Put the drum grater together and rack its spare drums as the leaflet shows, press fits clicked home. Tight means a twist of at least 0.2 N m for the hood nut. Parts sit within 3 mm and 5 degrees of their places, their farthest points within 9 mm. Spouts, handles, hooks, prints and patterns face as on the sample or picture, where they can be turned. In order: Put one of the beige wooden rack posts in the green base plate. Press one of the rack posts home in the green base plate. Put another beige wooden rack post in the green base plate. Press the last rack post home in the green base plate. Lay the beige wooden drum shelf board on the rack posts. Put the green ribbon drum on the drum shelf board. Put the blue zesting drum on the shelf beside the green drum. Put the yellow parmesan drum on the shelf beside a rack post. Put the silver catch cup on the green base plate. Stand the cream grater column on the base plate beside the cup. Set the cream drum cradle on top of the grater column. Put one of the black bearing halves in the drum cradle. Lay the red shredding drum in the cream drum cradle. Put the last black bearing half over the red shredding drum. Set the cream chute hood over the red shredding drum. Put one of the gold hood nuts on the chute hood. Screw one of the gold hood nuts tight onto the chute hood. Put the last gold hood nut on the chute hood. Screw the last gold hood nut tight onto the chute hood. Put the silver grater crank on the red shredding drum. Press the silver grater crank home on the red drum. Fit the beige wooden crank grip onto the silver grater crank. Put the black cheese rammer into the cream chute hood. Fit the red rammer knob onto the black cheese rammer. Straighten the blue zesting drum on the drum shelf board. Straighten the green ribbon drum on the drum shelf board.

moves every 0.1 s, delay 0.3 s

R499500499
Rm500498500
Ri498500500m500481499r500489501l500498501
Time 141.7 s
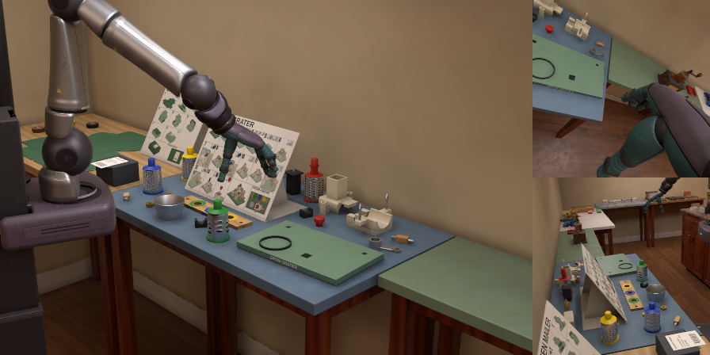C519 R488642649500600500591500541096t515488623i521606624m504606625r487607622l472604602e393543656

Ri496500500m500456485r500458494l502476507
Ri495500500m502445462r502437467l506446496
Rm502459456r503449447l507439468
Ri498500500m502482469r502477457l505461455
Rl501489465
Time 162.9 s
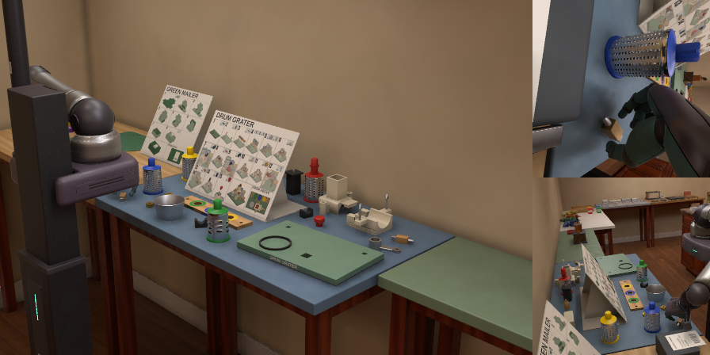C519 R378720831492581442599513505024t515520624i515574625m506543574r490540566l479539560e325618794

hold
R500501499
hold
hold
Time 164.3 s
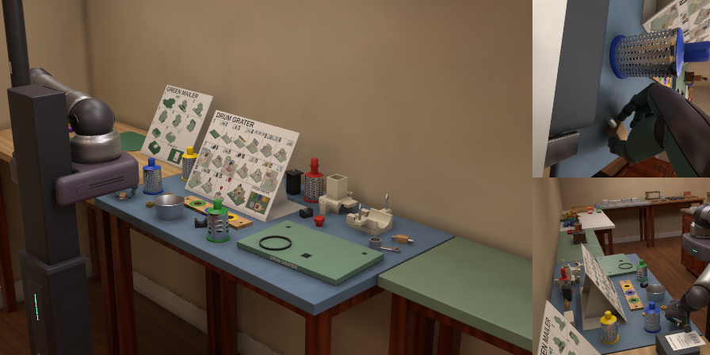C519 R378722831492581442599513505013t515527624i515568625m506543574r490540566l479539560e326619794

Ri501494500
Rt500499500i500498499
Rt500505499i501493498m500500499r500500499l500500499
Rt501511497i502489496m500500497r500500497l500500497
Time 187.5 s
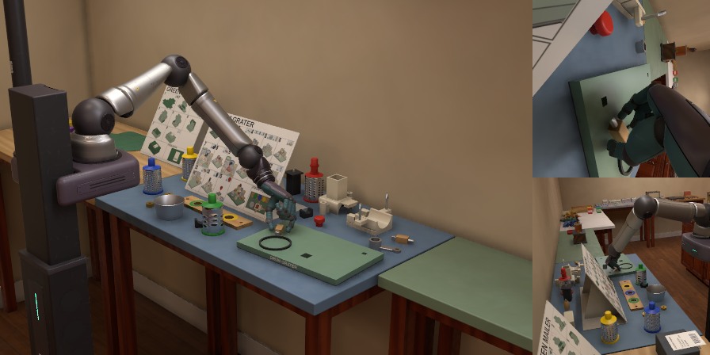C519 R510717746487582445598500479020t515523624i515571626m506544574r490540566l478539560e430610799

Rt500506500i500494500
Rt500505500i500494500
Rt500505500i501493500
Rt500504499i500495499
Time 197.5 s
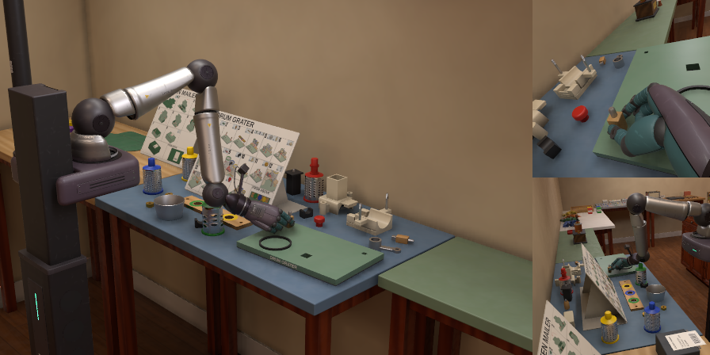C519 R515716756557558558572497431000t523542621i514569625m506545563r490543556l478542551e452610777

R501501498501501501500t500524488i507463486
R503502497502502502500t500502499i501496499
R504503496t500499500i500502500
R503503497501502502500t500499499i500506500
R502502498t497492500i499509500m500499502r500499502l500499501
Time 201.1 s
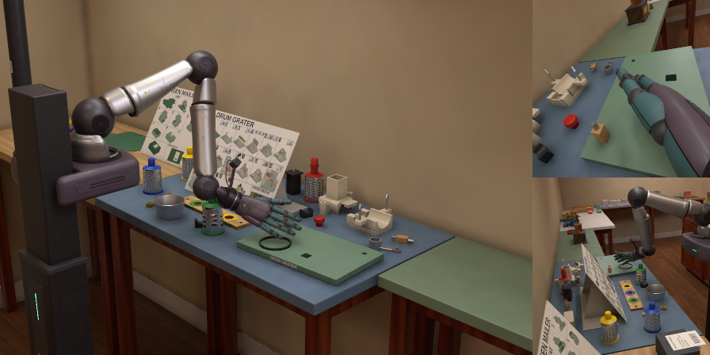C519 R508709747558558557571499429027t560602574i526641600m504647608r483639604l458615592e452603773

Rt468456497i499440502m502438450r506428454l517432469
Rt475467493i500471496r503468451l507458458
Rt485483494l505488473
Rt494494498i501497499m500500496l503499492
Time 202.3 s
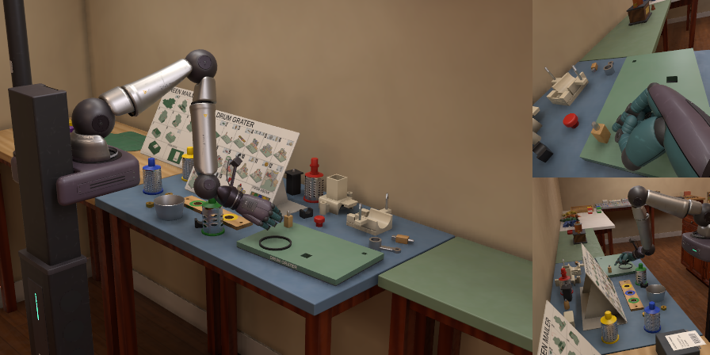C519 R509708748555562555572497431000t521544581i517548625m506544575r490540566l478539560e450601775

R506489508479493504500
R507489508479493504500
R507489508479493504500
R507489508478493503500
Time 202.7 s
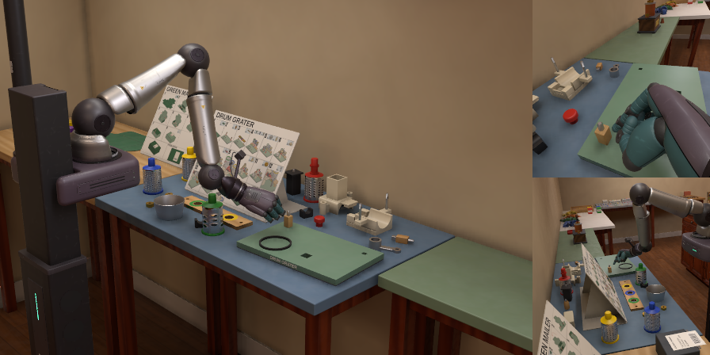C519 R511706750549575545578486438000t521544581i518547624m506544575r490540566l478539560e443597782

R506489508478493503500
R506489508479493504500
R506490508479493504500
R506491508480493504500
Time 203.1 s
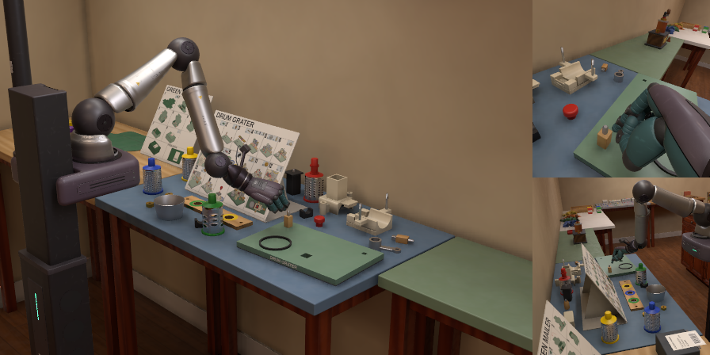C519 R513703752542586529583476450000t521544581i518547624m506544575r490540566l478539560e435595789

R505493508481493503500
R504498506484495503500
R503503504488496502500
R502506502
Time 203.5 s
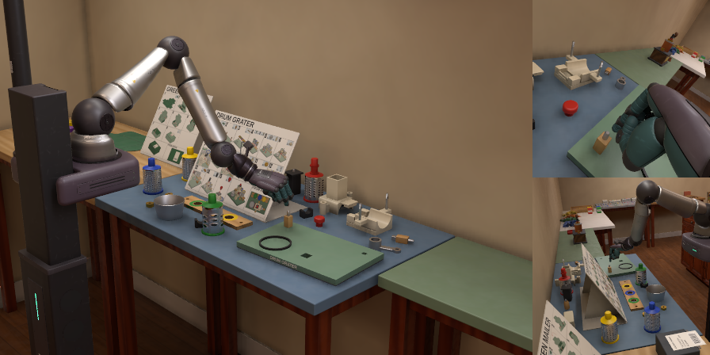C519 R515700754536593511588470463000t521544581i518547624m506544575r490540566l478539560e427596795

R501507500
R500505499499500500500
hold
hold
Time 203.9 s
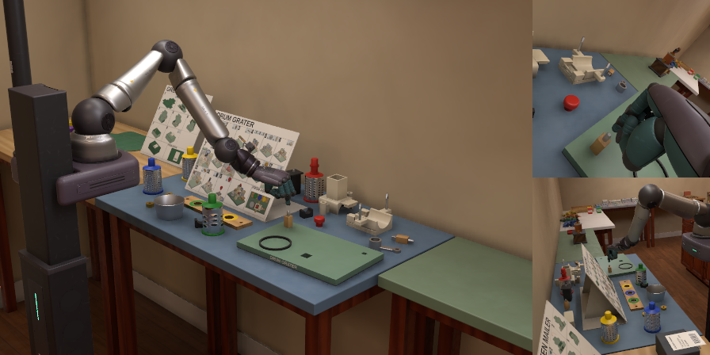C519 R516701755534594500590468471000t521544581i518547624m506544575r490540566l478539560e424600799

hold
R500501499
R500504499
R500506499
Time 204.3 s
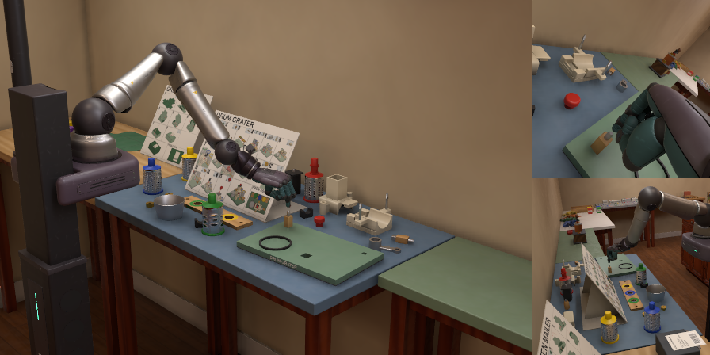C519 R516702755534594500590468471000t521544581i518547624m506544575r490540566l478539560e424601800

R499508499
R499509499
R500509499
R500508499
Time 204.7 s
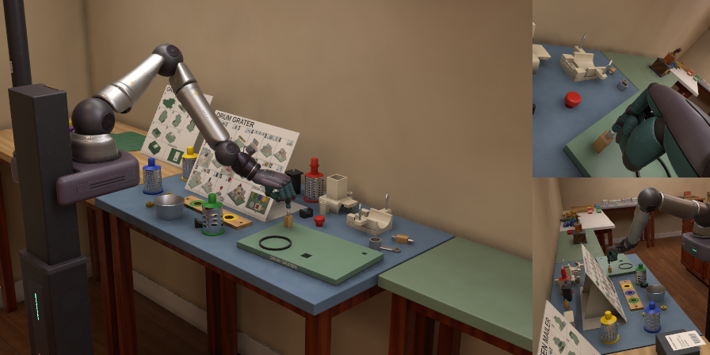C519 R516703755534594500590468471000t521544581i518547624m506544575r490540566l478539560e424602800

R500510499
R499512499i499501500
R499514499
R499516499
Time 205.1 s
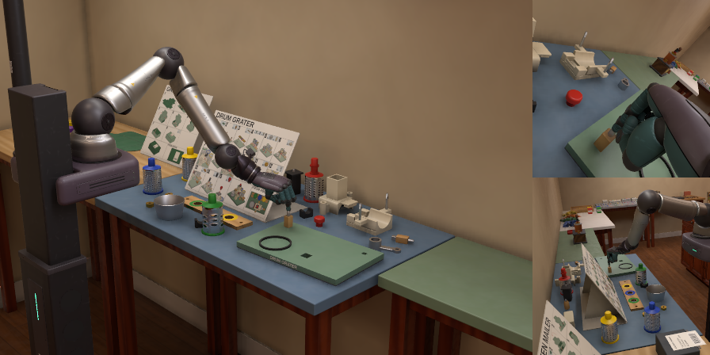C519 R516705755535594500590467471000t521544581i518548624m506544575r490540566l478539560e425605800

R499518499
R499519499
R498520499i499503501
hold
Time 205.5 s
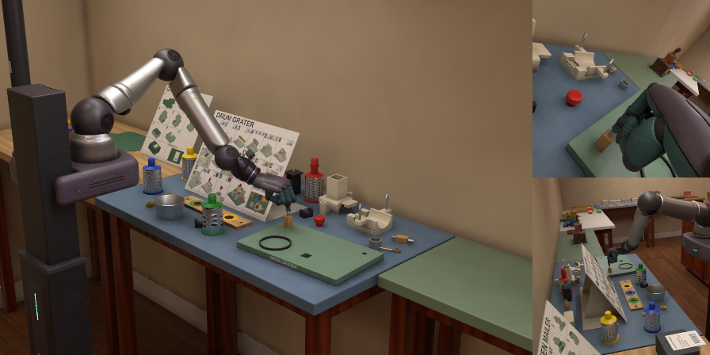C519 R516705755536593500589466471000t521544580i517546624m506544575r490540566l478539560e425606801

hold
Ri499503501
R499520499
hold
Ri499503501
R502501500500500501500
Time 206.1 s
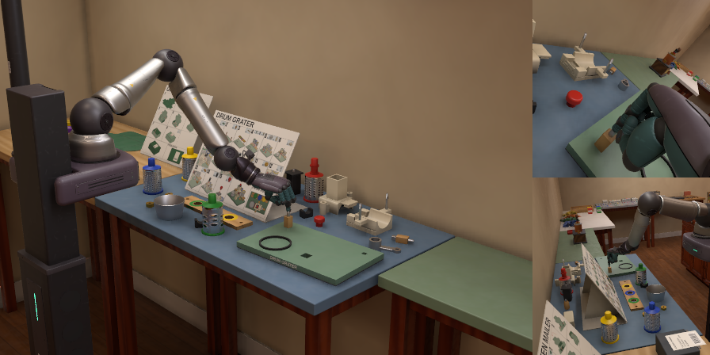C519 R516705755536593501589466471000t521544580i517548624m506544575r490540566l478539560e425606801

R500496500499500502500
R499490499499500502500
R499483499
R498476499i500501500
R498476499i500498499
R499481499
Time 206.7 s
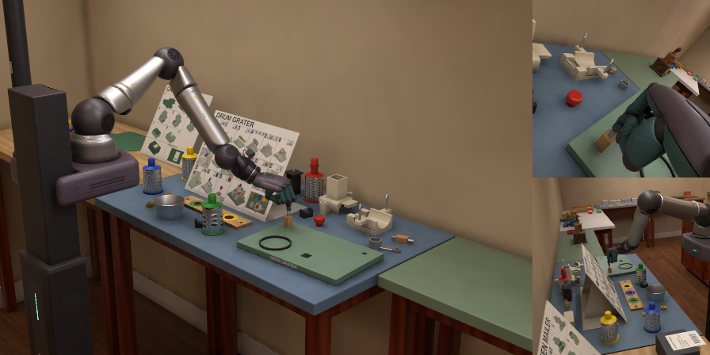C519 R516704756534594500590467471000t521544580i517550625m506544575r490540566l478539560e424602800

R500489499i500498500
Ri500498499
Ri500498500
hold
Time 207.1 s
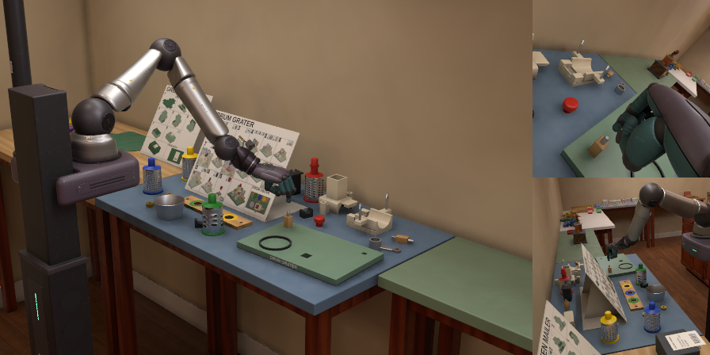C519 R516697756534594500590467471000t521544580i517548624m506544575r490540566l478539560e423596798

Ri500501501
hold
Rt500500501i499503501
Rt500499515i498516504
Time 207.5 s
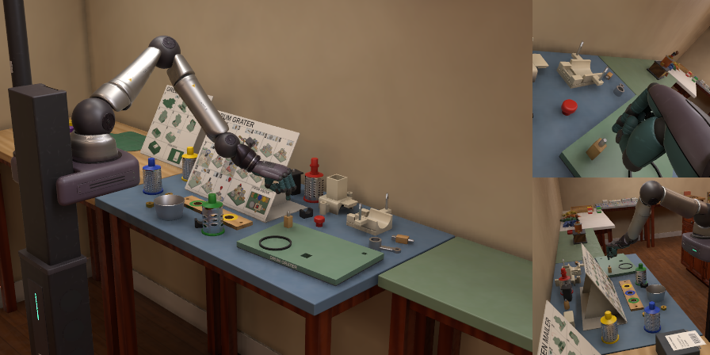C519 R516696756534594500590467471000t521544580i517547624m506544575r490540566l478539560e423595798

Rt497484537i497536504
Rt495456541i498549500l501500500
Rt496450527i500543496
Rt497459507
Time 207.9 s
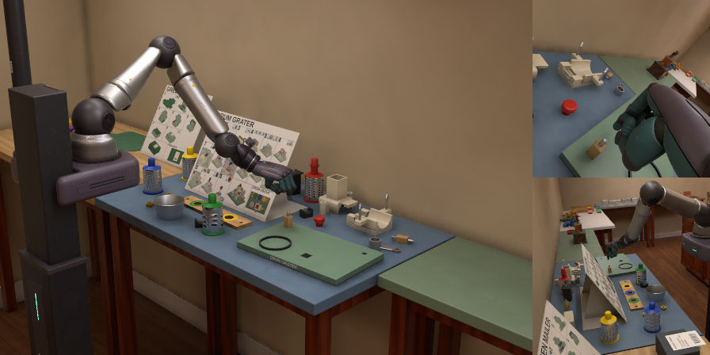C519 R516696756534594500590467471000t520542597i515563628m506544575r490540566l478539560e423595798

hold
Rt499492498
Rt500497499
hold
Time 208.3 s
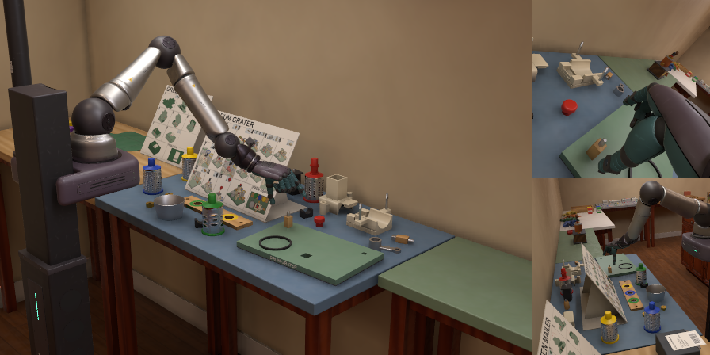C519 R516696756534594500590467471068t515491624i515604624m506544575r490540566l478539560e423595798

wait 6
R500497498500498501500t500516501i500489501
R500494497501495502500t500517501i500488501
R501489495502491504500t500515501i500487501
R502485492503487505500t500513500i500488500
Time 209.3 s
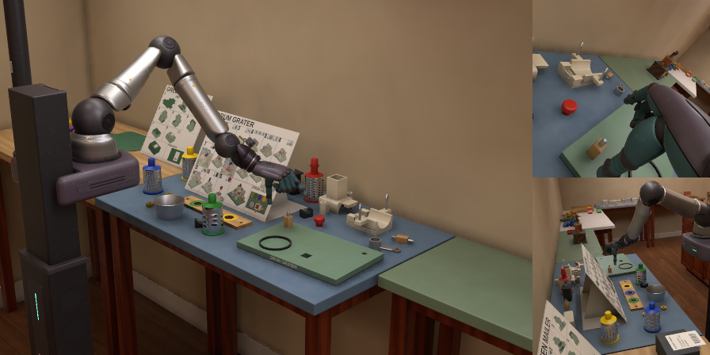C519 R516696756534594500590467472067t515491624i515602625m506544575r490540566l478539560e423595798

R503481491504483506500t500515500i500488500
R503478491505481507500t500513500i500489500e526451433
R503476491506480508500t500499500i500493500e522453427
R503475491506479508500t501512498i501487498m500500498r500500499l500500499
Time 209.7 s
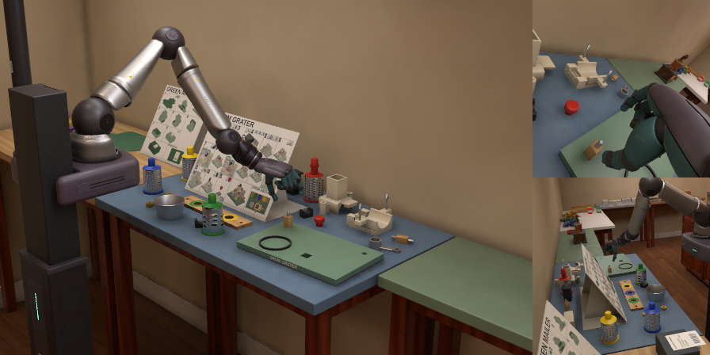C519 R516692754529596506595472482037t515512624i515584626m506544575r490540566l478539560e429584786

R503476491505480507500t500502500i500496500m500499500r500499500l501500500
R503478492505482506500t500503500i499498500r500499500
R502484494503487505500t500510498i500488498m501500500r500500499l500500499
R501489495502491504500t502528492i503471491m500500497r500500497l500500497
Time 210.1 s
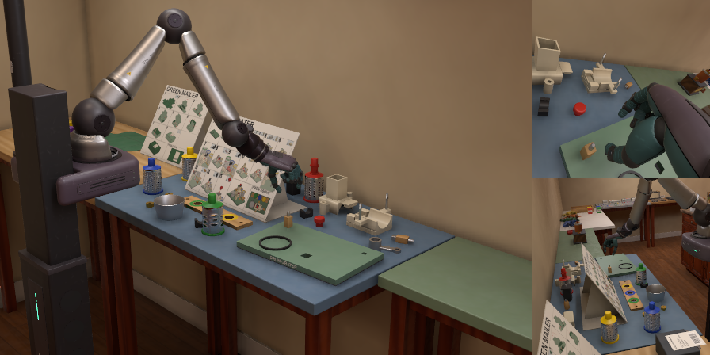C519 R517685752518597517598481503021t516522624i516572625m506544573r490540566l478539559e435569763

R499494497t500498500i500503500m500501500r500501500l500500501
R499497498501497501500l500500501
Rt499483504m500500502r500500502
Ri499506501
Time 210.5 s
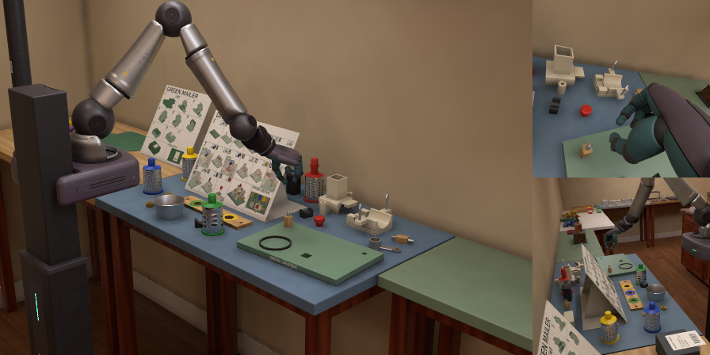C519 R517681751511597522598486515000t516538620i517555621m506543572r490540564l479539558e436565751

hold
hold
R499499500
hold
B504496500
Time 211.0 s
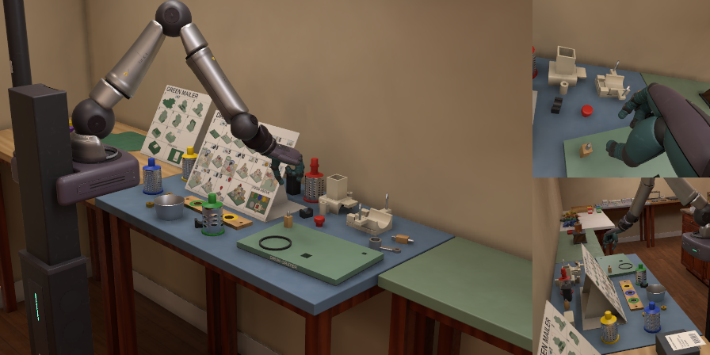C519 R517681750510597523598486516023t515520624i515573625m506543574r490540566l478539559e437565750

B510489500
B518480500
B526472500
B533465501
B538460501
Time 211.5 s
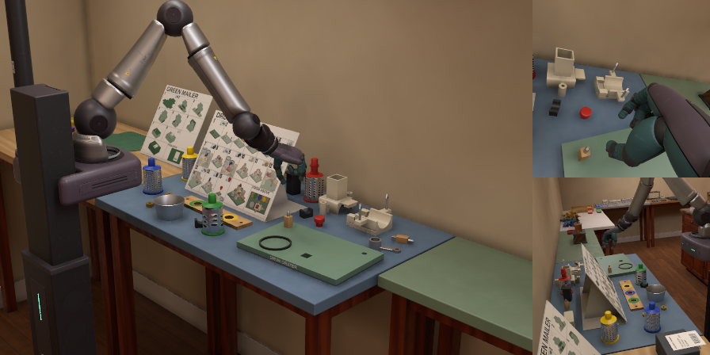C519 R522680750511597523598486516023t515520624i515573625m506543574r490540566l478539559e442565750

B541455500
B544452500
B546450500
B548449501
